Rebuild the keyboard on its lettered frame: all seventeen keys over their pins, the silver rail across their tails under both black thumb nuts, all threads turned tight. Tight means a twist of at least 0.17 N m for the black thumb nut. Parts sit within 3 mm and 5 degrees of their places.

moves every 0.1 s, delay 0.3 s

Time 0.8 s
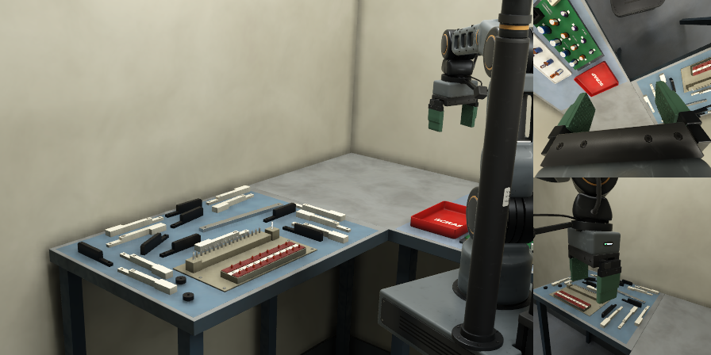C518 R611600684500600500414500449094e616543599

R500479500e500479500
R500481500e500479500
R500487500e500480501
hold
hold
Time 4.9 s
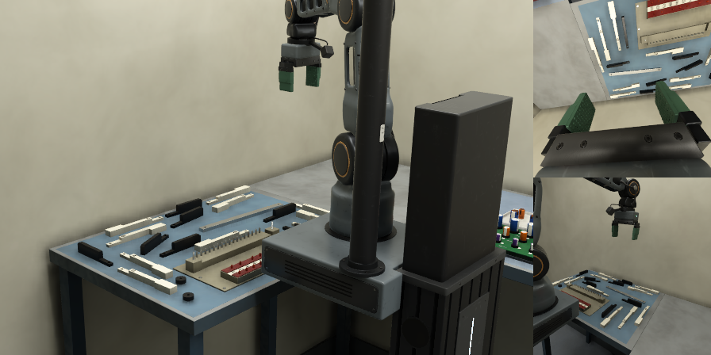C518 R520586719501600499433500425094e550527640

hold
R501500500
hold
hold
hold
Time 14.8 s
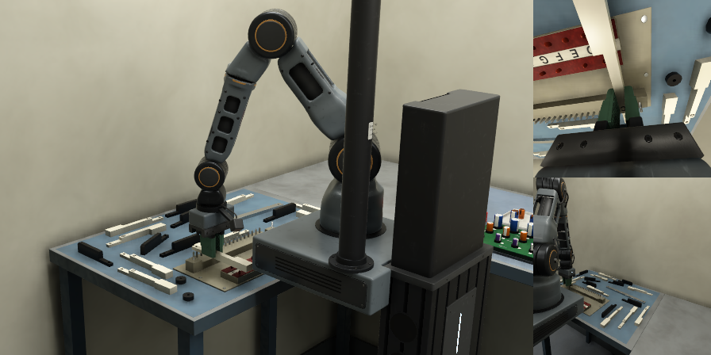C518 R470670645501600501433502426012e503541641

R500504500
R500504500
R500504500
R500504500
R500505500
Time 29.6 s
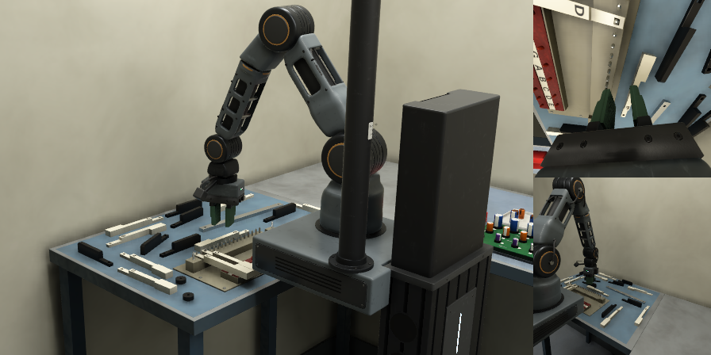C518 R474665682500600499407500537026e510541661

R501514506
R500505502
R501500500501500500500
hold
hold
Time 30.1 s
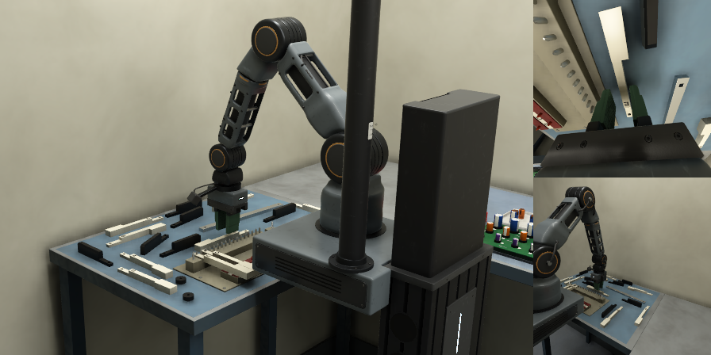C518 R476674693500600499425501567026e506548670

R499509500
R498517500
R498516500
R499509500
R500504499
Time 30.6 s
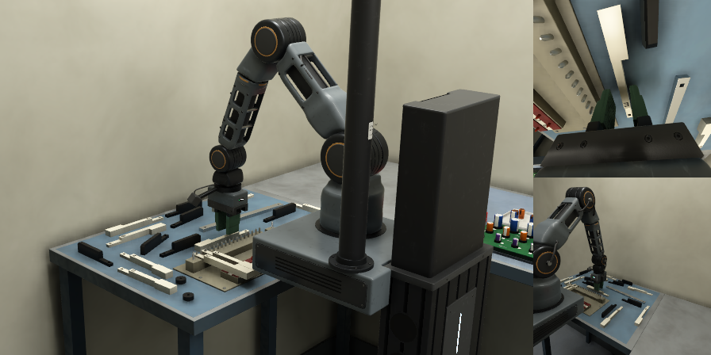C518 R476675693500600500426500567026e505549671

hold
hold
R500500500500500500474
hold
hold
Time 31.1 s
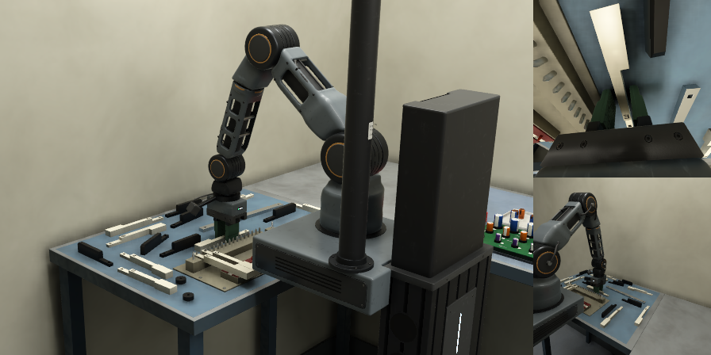C518 R476680693500600500425500567026e502552672

hold
hold
hold
hold
hold
R500489496500495500500
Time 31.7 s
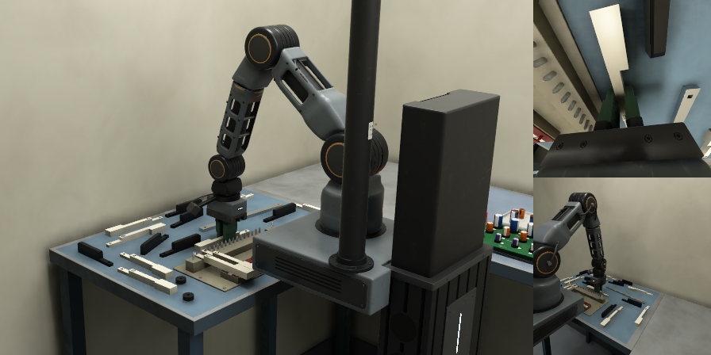C518 R476680693500600500426500567012e502552672

R499477491500489500500
R498469483500481500500
R497469477500473500500
R497478471500464500500
R499491467499459499500
R500499465500457499500
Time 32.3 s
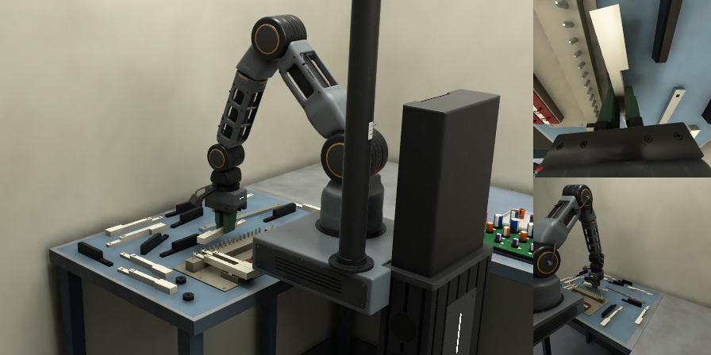C518 R475671688500600501413500550012e506546667

R501501466500458500500
R503500466500457500500
R505500468500458500500
R505500472500462500500
R505500476500467499500
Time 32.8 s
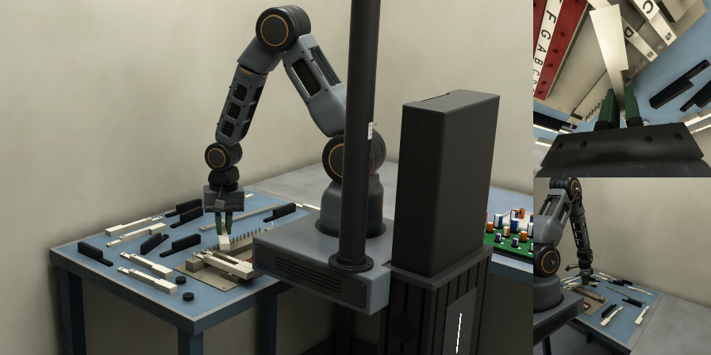C518 R475667671500600501403500477012e508540656

R504500483500476499500
R503500490499486500500
R501500496499494500500
R500500499500498500500
R500500500
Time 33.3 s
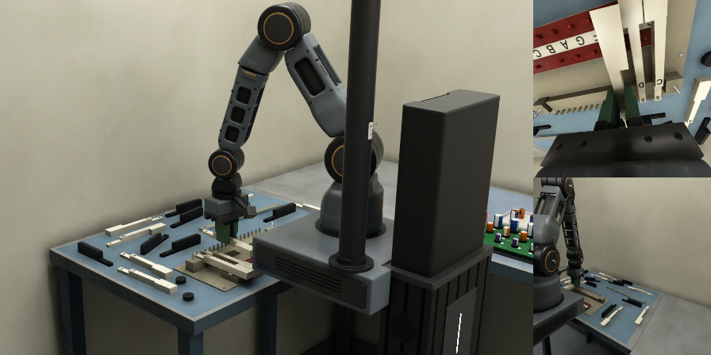C518 R478667658500600501431501427012e509538649

hold
B499500500
B492500500
B482500500
B477500500
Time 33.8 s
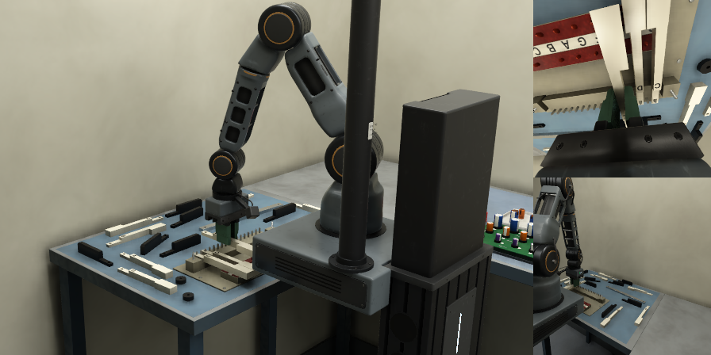C518 R478667658500600501434501425012e509538648

B483500500
hold
hold
hold
hold
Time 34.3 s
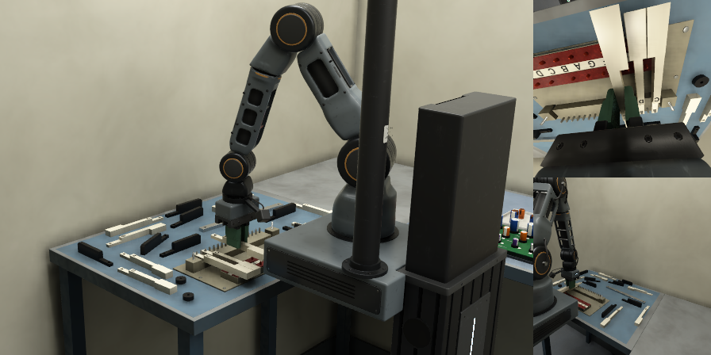C518 R484667652500600501434501425012e514538643

hold
hold
hold
R499502500
R498504501
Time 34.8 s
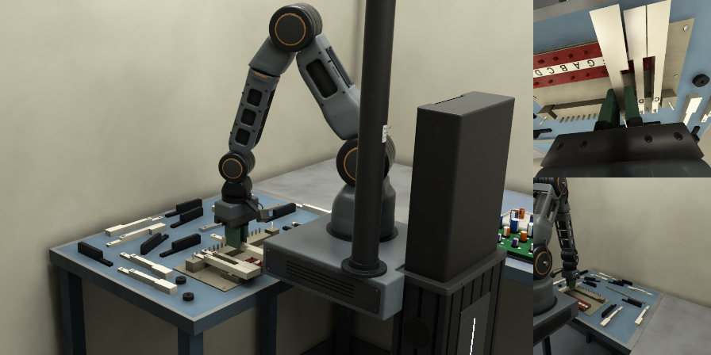C518 R484667653500600501434501425012e515538643

R498504501
R500504500
R500504500
R500504500
R500504501
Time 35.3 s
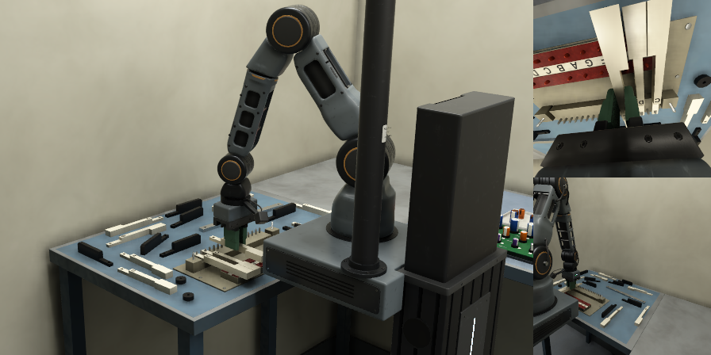C518 R483668653500600501434501425012e513539644

R500504500
R500504500
R500504500
R500504500
R500504500
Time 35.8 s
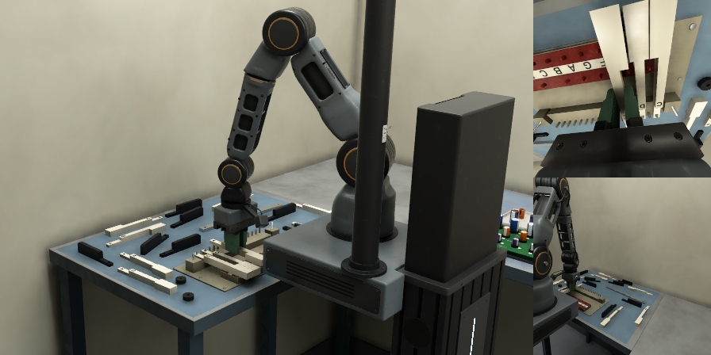C518 R483671653500600501434501425012e511541644

R500504500
R500504500
R500504500
R500504500
R500504500
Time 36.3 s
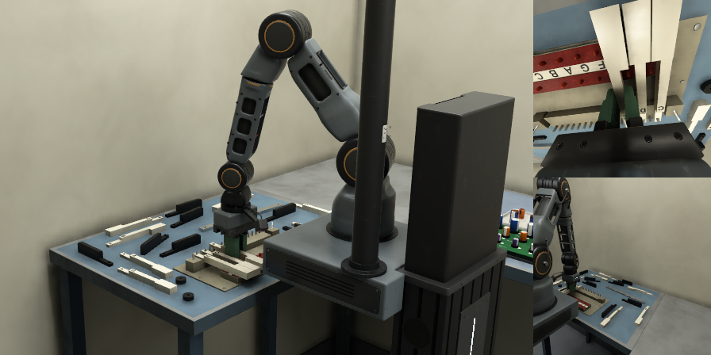C518 R483673653500600501434501425012e509542645

R500504500
hold
R500500500
hold
hold
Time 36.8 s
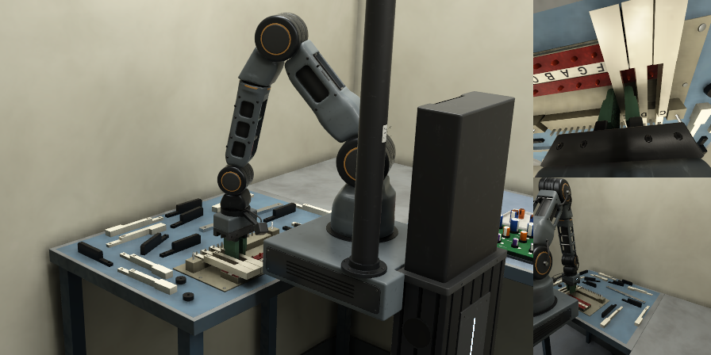C518 R483675653501600501434501425012e507544646

hold
hold
hold
R500500500500500500510
R500500500500500500505
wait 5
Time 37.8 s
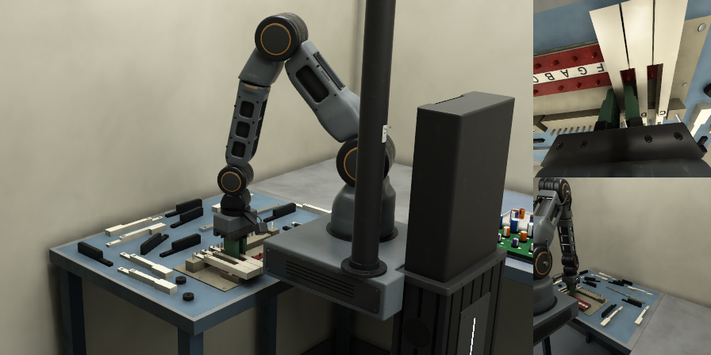C518 R483675653500600501434501425015e507544646

hold
R499495501
R498489503500502500500
R494487510500505500500
R488488518500509500509
R482493529500514500500
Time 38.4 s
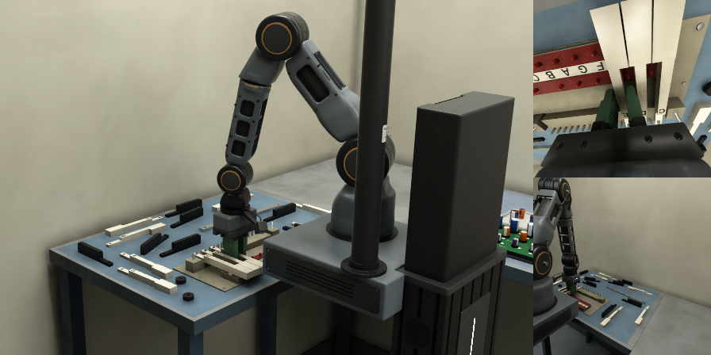C518 R483673653500600501434501425017e508543645

R478497538500519500500
R478499545500521500500
R479500549500521500500
R483500551500521500500
R486500553500521500500
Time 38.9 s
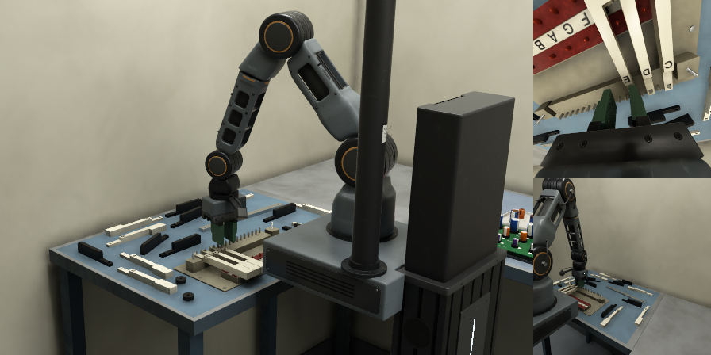C518 R475669667501600501418501443026e510543650

R488499555501522500500
R491499557501522501500
R495500558500521501500
R498500559500521500500
R501500561500521500500
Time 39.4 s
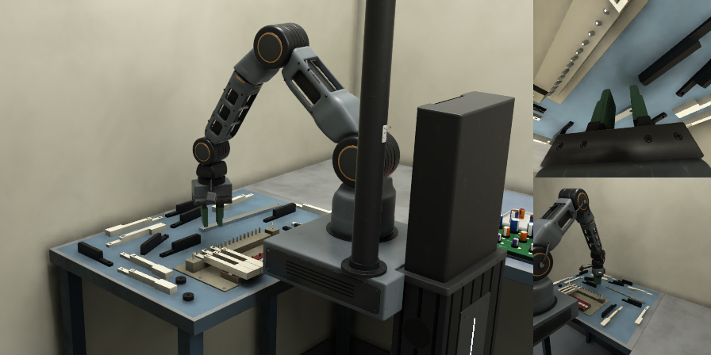C518 R466669694501600500402501480026e507551663

R505500561501521500500
R509499562501521500500
R512499563501521500500
R516500564500521501500
R520501563500521501500
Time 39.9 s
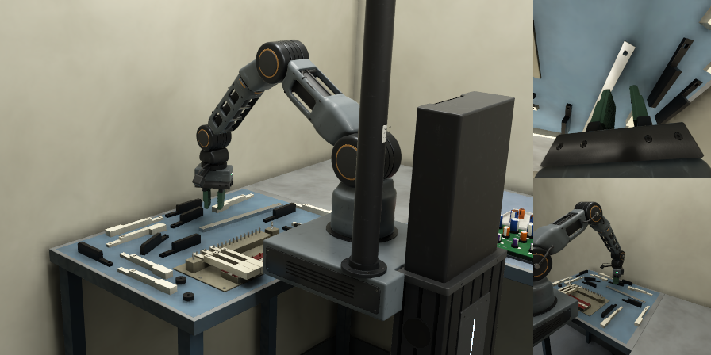C518 R466669726501600500402501518026e509562679

R521504557501519500500
R520508549501517500500
R516511535501512500500
R510511521501507500500
R504507509
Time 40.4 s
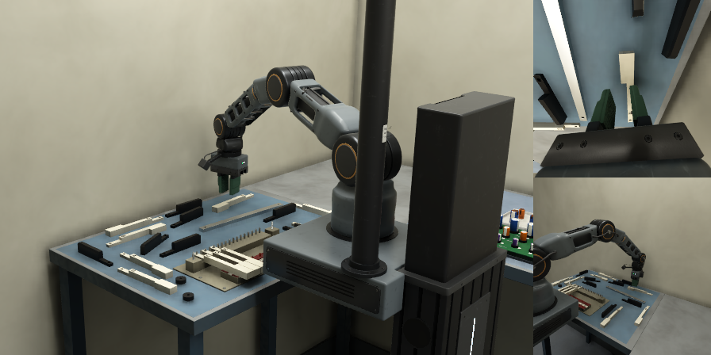C518 R474670758500600500415500553026e514579694

R501503503
R500500501500500500500
hold
hold
R497506500
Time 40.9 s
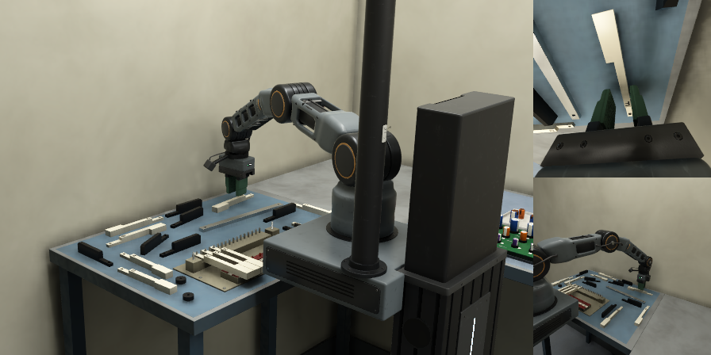C518 R478674766500600500420500561026e517590699

R496512501
R497512501
R499507501
hold
hold
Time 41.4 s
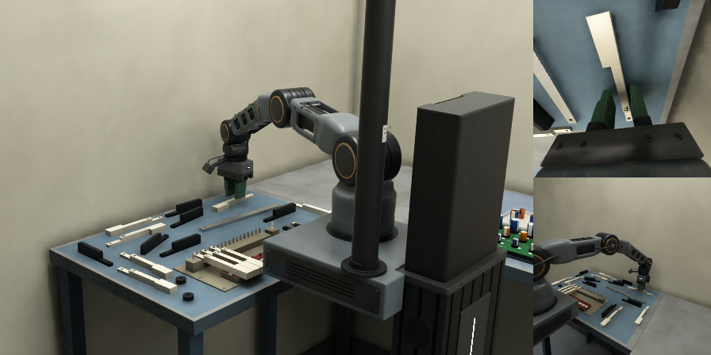C518 R477677767500600500421500561026e516593699

R500500500500500500474
R500500500
hold
hold
hold
hold
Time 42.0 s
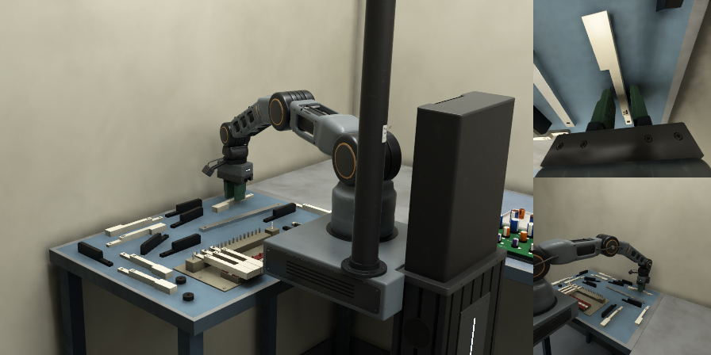C518 R477678767500600500421500561025e516595699

hold
hold
R497489493500498500500
R493478484500495500500
R487468469500489500500
R483467456500485500500
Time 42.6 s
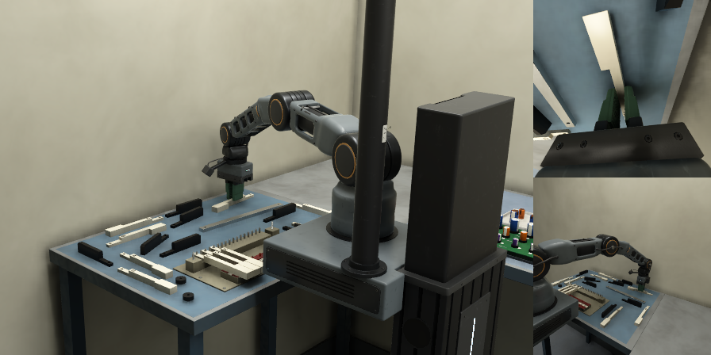C518 R477678767500600500420500561011e516595699

R481477444500481500500
R482490435499478500500
R485499433499477499500
R488500433499477499500
R493500434499478500500
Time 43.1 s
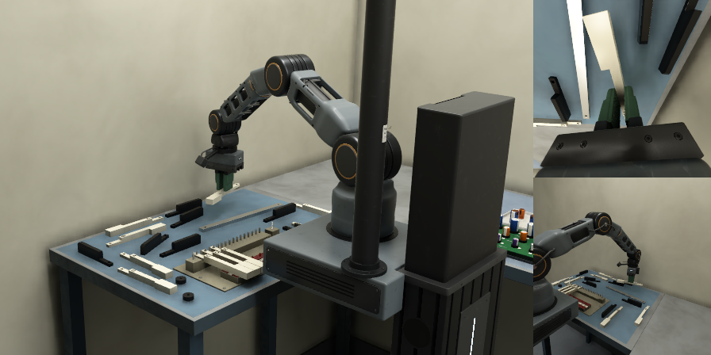C518 R470665745500600501408500539011e513571689

R497500435499477500500
R501501437500477500500
R503501438500477500500
R507500439499478500500
R511500441499477500500
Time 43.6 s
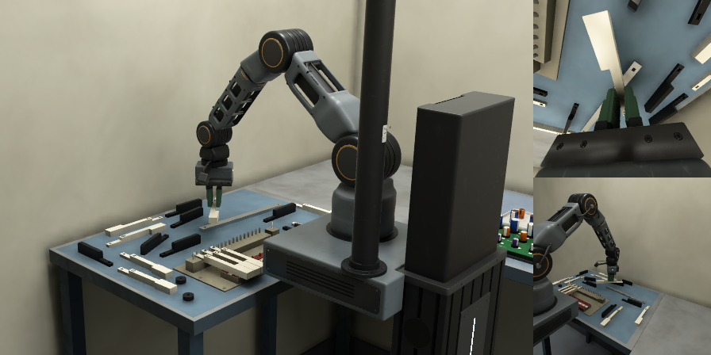C518 R466665711500600500400500498011e510555673

R515501444500477500500
R517501446500477499500
R520500448499477499500
R523500451499478500500
R523503457499480500500
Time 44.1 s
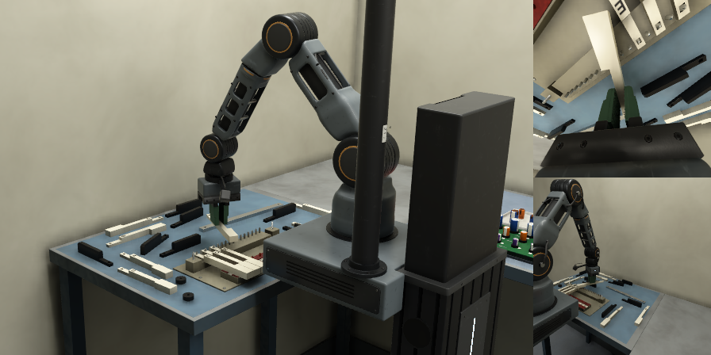C518 R472665680500600501409500458011e512544658

R521505465500483500500
R515506476500487499500
R510505486500492500500
R505504494499497500500
hold
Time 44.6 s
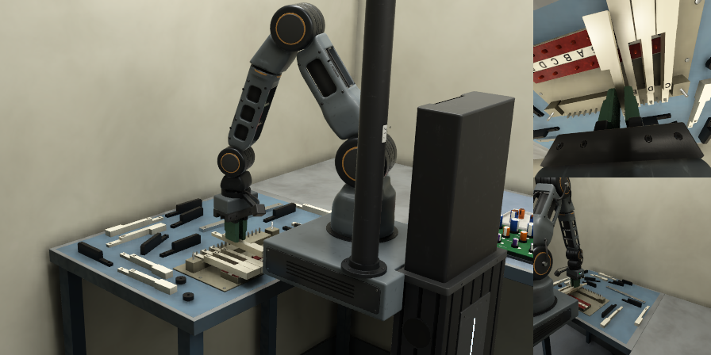C518 R484666657500600501430501428011e516538646

hold
hold
hold
R499502501
R499504501500500499500
R500504500
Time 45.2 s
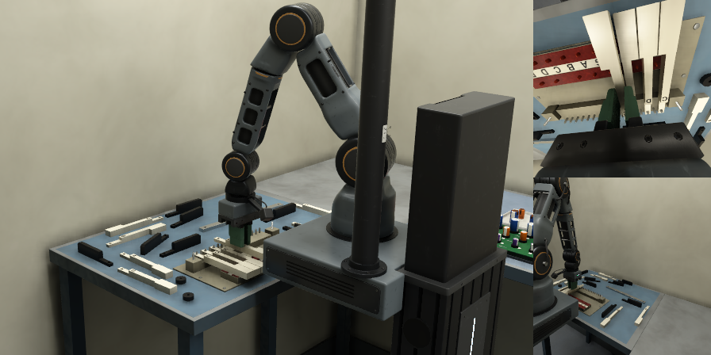C518 R486667655500600500434500425011e515538645

R500504499
R500505500
R500505500
R500505500
R500504500
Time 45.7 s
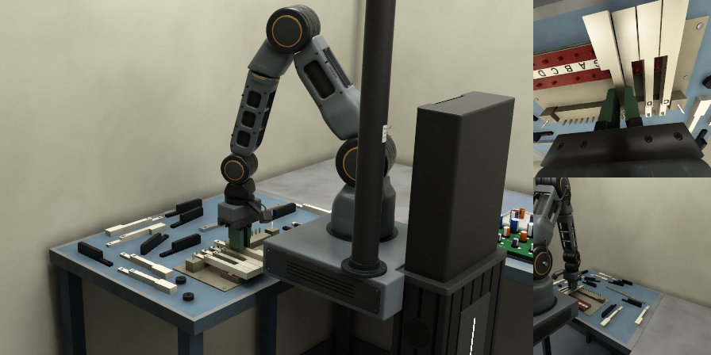C518 R486669655501600500434501425011e513539646

R500505500
hold
R500502500
hold
hold
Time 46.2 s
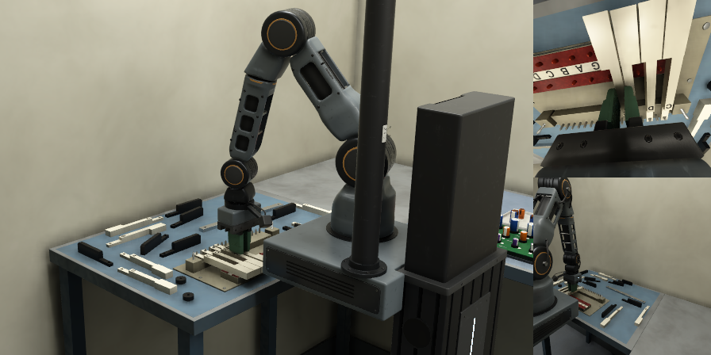C518 R486672655501600500434501425011e511541647

R500500500500500500510
R500500500500500500505
hold
hold
hold
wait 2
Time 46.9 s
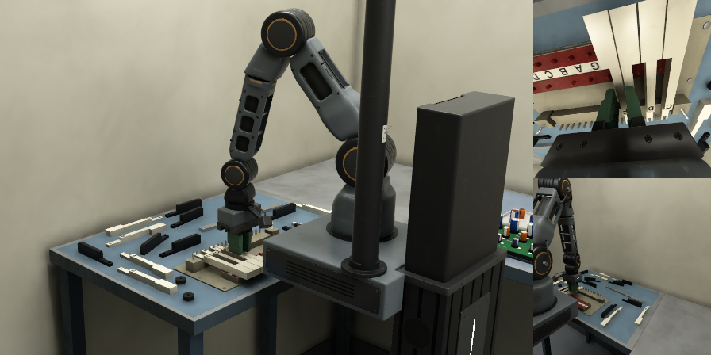C518 R486672655501600500434501425020e511541647

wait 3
R495495499
R488489499500500500510
R476486497
R465487494500499500500
R455492490
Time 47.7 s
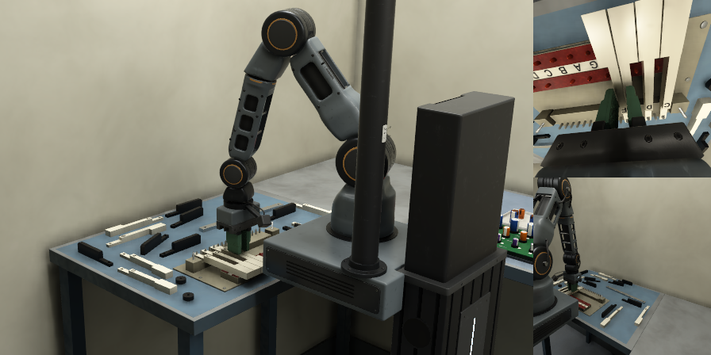C518 R484671655501600500434501425016e511541646

R450497487500499500500
R448500483500499501500
R447500480
R448500477499499501500
R450501475499498500500
